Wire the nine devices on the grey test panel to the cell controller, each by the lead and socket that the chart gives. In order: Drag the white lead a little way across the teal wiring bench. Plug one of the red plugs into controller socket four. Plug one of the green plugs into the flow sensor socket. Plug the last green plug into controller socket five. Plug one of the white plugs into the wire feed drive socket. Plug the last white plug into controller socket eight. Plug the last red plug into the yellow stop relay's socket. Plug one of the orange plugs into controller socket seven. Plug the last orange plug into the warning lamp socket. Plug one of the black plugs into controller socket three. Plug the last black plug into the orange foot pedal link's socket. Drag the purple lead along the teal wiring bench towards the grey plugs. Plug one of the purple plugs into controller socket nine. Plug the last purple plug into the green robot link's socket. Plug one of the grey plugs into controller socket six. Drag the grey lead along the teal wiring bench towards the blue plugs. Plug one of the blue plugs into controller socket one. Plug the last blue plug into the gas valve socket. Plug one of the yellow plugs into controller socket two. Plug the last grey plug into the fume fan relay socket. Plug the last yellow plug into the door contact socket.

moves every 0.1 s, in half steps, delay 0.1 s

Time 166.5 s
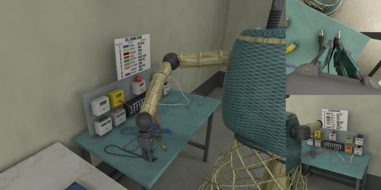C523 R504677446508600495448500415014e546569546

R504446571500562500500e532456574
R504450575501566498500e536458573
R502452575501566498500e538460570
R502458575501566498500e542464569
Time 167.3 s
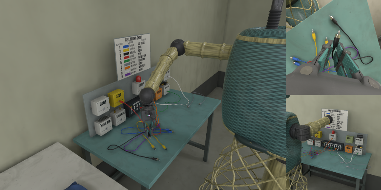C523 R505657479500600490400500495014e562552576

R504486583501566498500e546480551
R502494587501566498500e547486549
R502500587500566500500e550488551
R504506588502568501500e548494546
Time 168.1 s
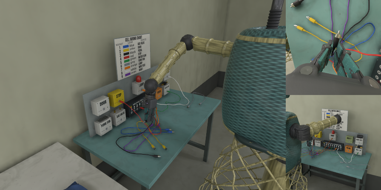C523 R507657517493600494443501582014e584547598

R504508590502568501500e542500531
R504508588502568501500e541500529
R504510588503566499500e543500529
R504510588501566498500e540504526
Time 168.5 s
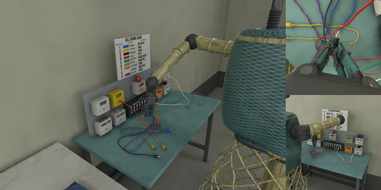C523 R507659536490600499490500599014e594547606

R504508590500568500500e542506527
R504510590502566501500e539504523
R498518594502560501500e532512519
R486528597501554498500
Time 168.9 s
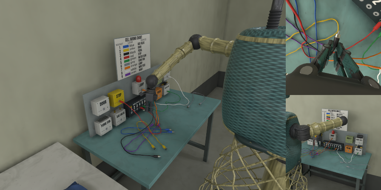C523 R508662559491600504543500590014e604549612

R474538590501538498500
R466546577502522501500e494532498
R464546564e492540497
R468542551
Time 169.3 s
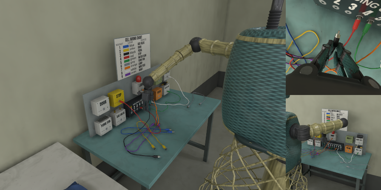C523 R502670575493600505560500580014e604554613

R476530534
R485520518
R493506508
hold
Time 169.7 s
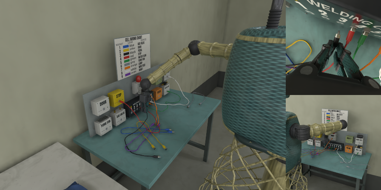C523 R498676582493600506560500580014e602559611

hold
hold
R498500499500502500500
hold
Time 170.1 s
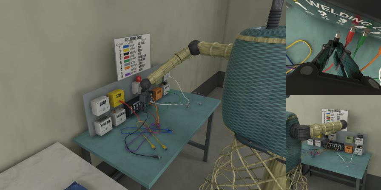C523 R498676582492600506560500580014e602559611

R500500500500500500500
hold
hold
hold
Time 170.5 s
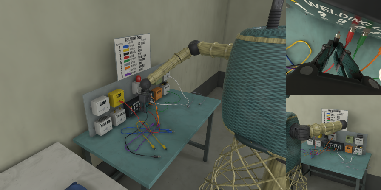C523 R497676582492600506560500580014e602559611

hold
hold
R491498501
R484498503499500497500
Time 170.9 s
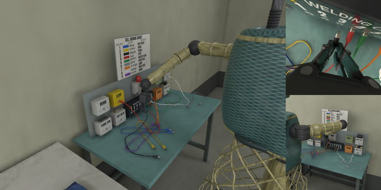C523 R497676582492600506560500580014e602559611

R481500506
R481500506
R484498509
R487498508500500500500e495508496
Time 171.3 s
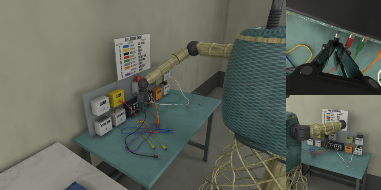C523 R493676583494600505561500580014e599560609

R486500510e496512499
R485500512
R488500511
hold
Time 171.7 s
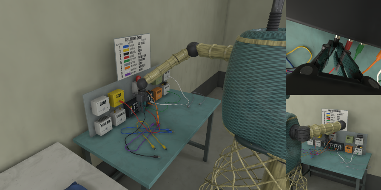C523 R492676585495600504560500580014e598562609

R497498501
R503498499
R503498497
hold
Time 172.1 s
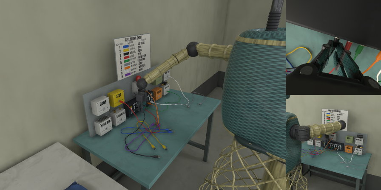C523 R492676585494600505560500580014e598561609

hold
R503496499500500500510
R503496499500500500509
hold
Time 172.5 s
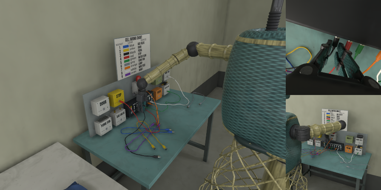C523 R492676585494600505560500580023e598561609

R501500498
hold
hold
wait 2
R501488498
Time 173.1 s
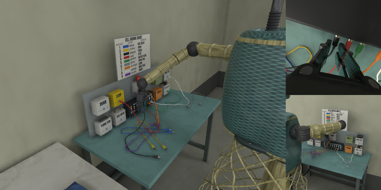C523 R492676584494600505560500580023e598561609

R501476496
R507458485
R516450465500500500505e511466506
R525458430e507470504
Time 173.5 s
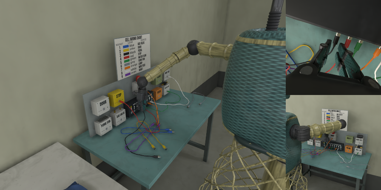C523 R493671583494600505560500580023e599557610

R533472397500498500504e495474496
R533476378500488500500e481472487
R534486372499474497500e476482483
R524486390498454499500e476486483
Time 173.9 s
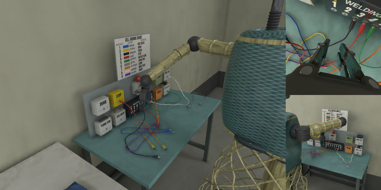C523 R500663560493600505555500583031e597550608

R513494411498438499500e479498487
R505498428498432499500e479502487
R503500435498432499500e481500487
R502498437500430500500e476504483
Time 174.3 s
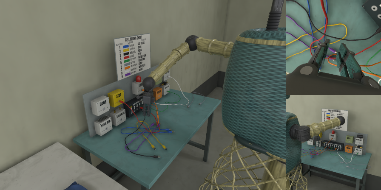C523 R503662543492600502520500598031e594549606

R504498438500430500500e476506483
R504500438498432499500e478500484
R504502438497432501500e475506481
R503500440499430502500e477504482
